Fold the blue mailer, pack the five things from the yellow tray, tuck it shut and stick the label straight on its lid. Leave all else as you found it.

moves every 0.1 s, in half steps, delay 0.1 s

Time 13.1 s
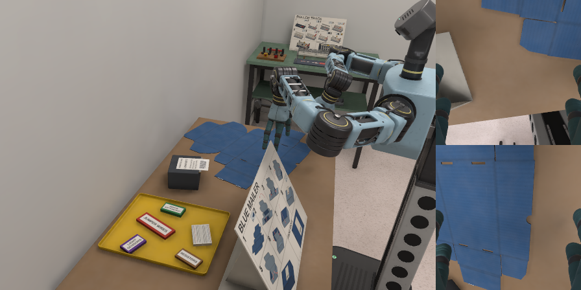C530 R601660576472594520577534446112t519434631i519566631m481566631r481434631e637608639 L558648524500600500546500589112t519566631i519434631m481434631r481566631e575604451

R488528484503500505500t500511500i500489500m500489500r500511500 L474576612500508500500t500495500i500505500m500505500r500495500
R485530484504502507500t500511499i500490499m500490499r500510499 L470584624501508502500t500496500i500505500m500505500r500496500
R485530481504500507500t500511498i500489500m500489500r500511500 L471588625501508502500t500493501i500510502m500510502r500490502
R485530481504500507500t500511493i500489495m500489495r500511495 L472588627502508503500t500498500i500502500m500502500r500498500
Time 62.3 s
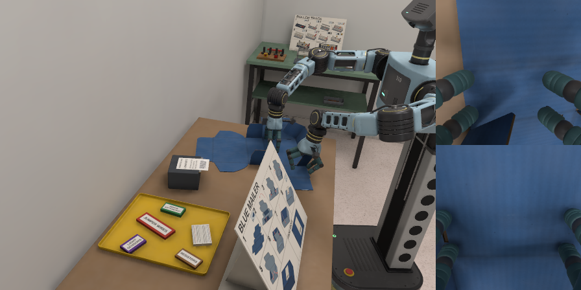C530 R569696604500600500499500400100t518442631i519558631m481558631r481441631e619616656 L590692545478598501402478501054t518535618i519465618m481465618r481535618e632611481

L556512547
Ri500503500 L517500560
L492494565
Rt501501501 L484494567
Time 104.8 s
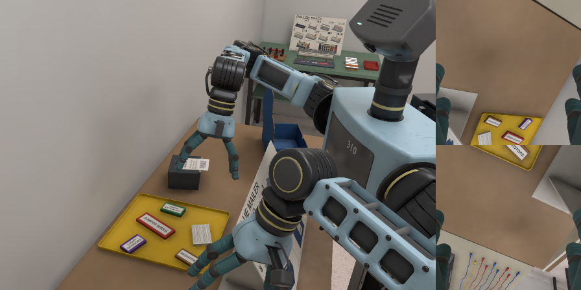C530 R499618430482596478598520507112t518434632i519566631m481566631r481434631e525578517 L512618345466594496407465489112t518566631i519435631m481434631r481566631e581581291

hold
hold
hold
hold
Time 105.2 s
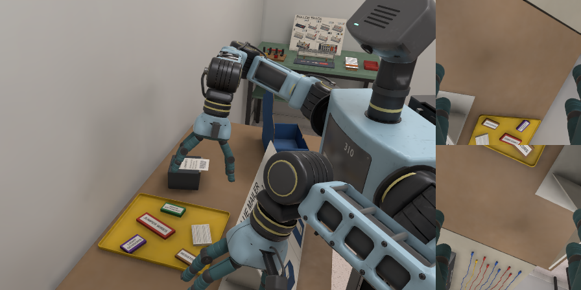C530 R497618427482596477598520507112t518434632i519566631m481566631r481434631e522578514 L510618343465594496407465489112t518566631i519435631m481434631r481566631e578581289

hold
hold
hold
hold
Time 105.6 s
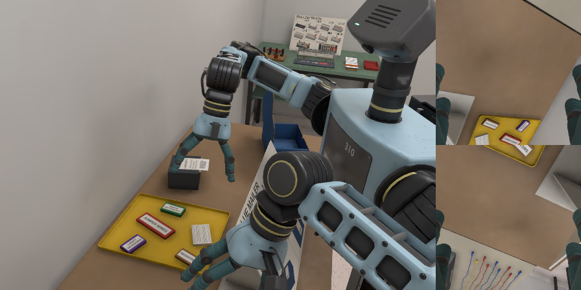C530 R497618427482596477598520507112t518434632i519566631m481566631r481434631e522578514 L510618343465594496407465489112t518566631i519435631m481434631r481566631e578581289

R499504506500502500500i500499500m500499500r500502500
R473530517502514496500t500512499i500488500m500488500r500513500
R445560533505528490500
R424584544507538486500t500510500i500489500m500489500r500512500
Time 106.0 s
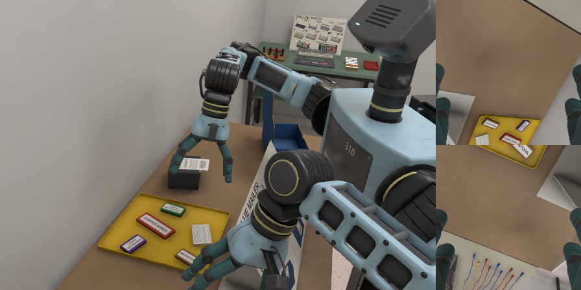C530 R495620428482596479598519504103t518441632i519560632m481561632r481440631e522578514 L510618343465594496407465489112t518566631i519435631m481434631r481566631e578581289

R414596551509544485500t500511500i500489500m500490500r500511500
R410600553510546486500t500512500i500489500m500489500r500512500
R411600554510546486500i500489500m500490500r500510500
R411600554509546487500t500504500i500496500m500497500r500504500e482530479
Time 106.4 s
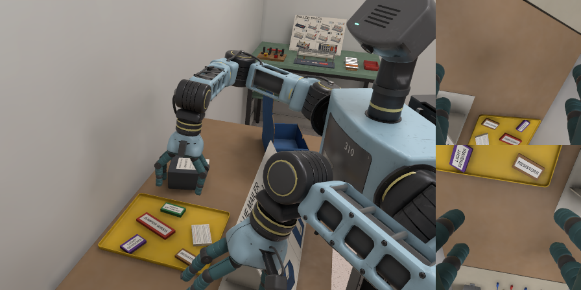C530 R481635436487598487598510481076t519455631i519547632m481548632r481454631e520584513 L510618343465594496407465489112t518566631i519435631m481434631r481566631e578581289

R409600554509546487500t500502500i500496500m500497500r500503500e480526472
R409600554510546486500i500499500m500500499e475530464 Le497498502
R409600554510546486500t500505500i500494500m500494500r500507500
R409600554510546486500t500501500i500499500m500497500r500501500
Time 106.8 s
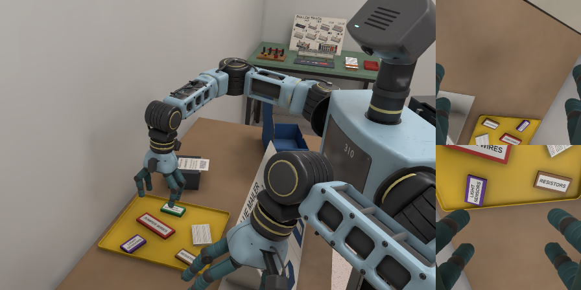C530 R466651445494600494591503458069t519458631i519543631m481544631r481458631e517589509 L510618343465594496407465489112t518566631i519435631m481434631r481566631e578581289

R415596552510544489500t500503500i500495500m500496500r500505500
R438568537507532493500t500498500i500501500m500500499r500498500
R466538522
Rm500501500
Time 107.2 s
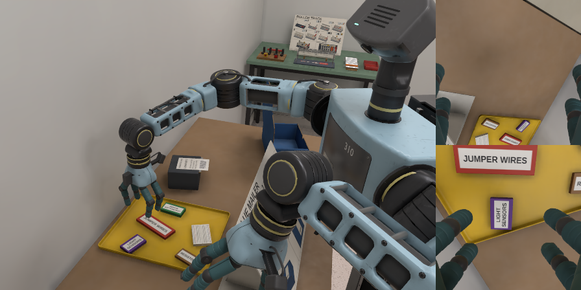C530 R454665452501600500580499440064t519460631i519540632m481541631r481461631e512595501 L510618343465594496407465489112t518566631i519435631m481434631r481566631e578581289

hold
hold
hold
R492536491t500502500i500498500m500497500r500503500
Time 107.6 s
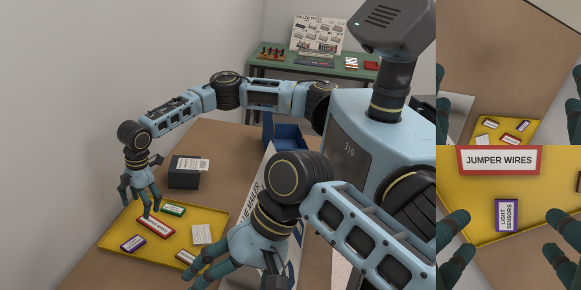C530 R453666453500600500579500438067t519459631i519541632m481542631r481459631e512596500 L510618343465594496407465489112t518566631i519435631m481434631r481566631e578581289

R482572483500502500500t500507499i500490499m500489499r500511499
R476602477t500502500i500497500m500496500r500503500
R477610475t500509499i500487498m500487498r500513498e485554429
R483602480499502503500t500499500i500502500m500502500r500497500
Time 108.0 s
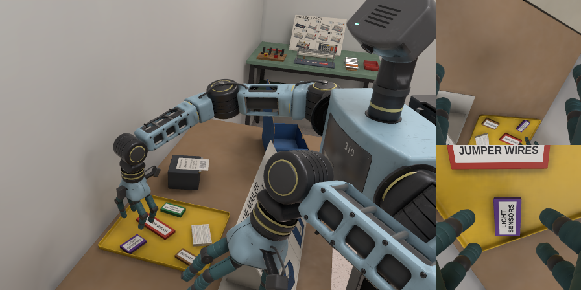C530 R450677450501600500578499438057t519463631i519536631m481536631r481465631e510601495 L510618343465594496407465489112t518566631i519435631m481434631r481566631e578581289

R490590488
R496576493m500506501
R501566497
R502546499
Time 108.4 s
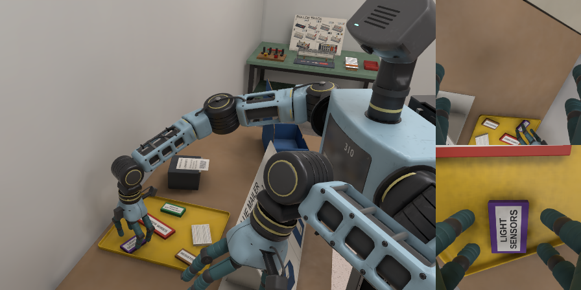C530 R448691448500600500578500437058t519462631i519537631m481537631r481463631e509608486 L510618343465594496407465489112t518566631i519435631m481434631r481566631e578581289

R501524502
hold
Rt500505500i500495500m500495500r500505500
hold
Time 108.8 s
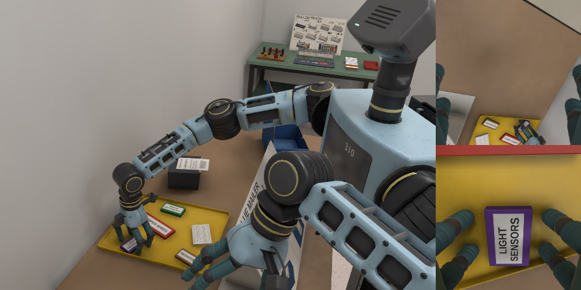C530 R448695448500600500578500437059t519462631i519538631m481538631r481462631e510612483 L510618343465594496407465489112t518566631i519435631m481434631r481566631e578581289

Rt500505500r500505500
Rt500505500i500495500m500495500r500505500
Rt500505500i500495500m500495500r500505500
Rt500505500i500495500m500495500r500505500
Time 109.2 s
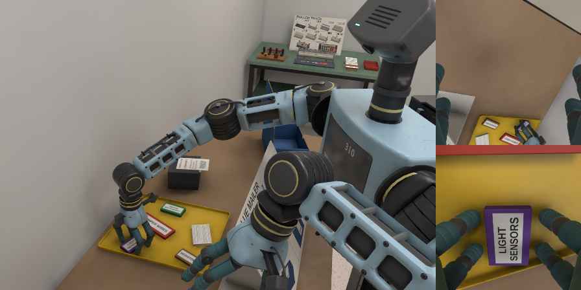C530 R448695447500600500578500437050t519469631i519534631m481534631r481467631e510612483 L510618343465594496407465489112t518566631i519435631m481434631r481566631e578581289

Rt500505500i500495500m500495500r500505500
Rt500505500i500495500m500495500r500505500
Rt500505500i500495500m500495500r500505500
Rt500505500i500495500m500495500r500505500
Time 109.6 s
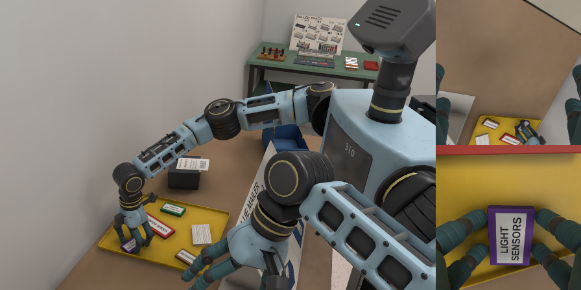C530 R448695447500600500578500437041t519474631i519531631m481530631r481472631e510612483 L510618343465594496407465489112t518566631i519435631m481434631r481566631e578581289

Rt500499500i500499500m500498500r500505500
Rt500503499i500494499m500494499r500505499
Rt500509497i500485496m500485496r500513496
Rt500515496i500477494m500477493r500521493
R504500502t500515495i500476493m500476492r500523492
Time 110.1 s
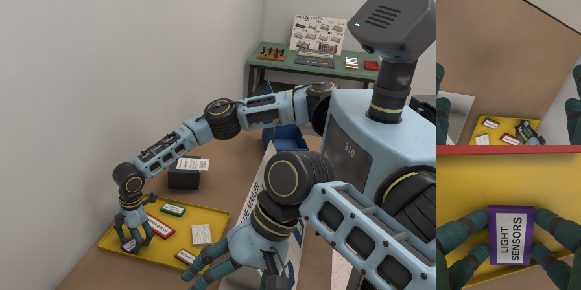C530 R448695447500600500578500437037t519476630i519529631m481528631r481475631e510612483 L510618343465594496407465489112t518566631i519435631m481434631r481566631e578581289

R504478502
R502448503
R501408502r500521493
R504378502t500513496e494438535
